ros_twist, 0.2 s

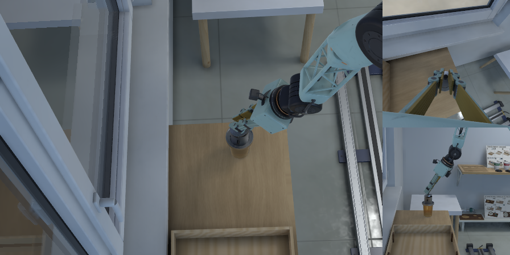R 616 -550 193, 49 -23 -84, -42 -91 0, 14. Camera 646 343 1870, 6 -46 -88, -100 1 -7

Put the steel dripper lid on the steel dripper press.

twist: {linear: {x: 0.002, y: 0.000, z: -0.008}, angular: {x: -0.11, y: -0.17, z: 0.00}}
gripper: {position: 0.007}
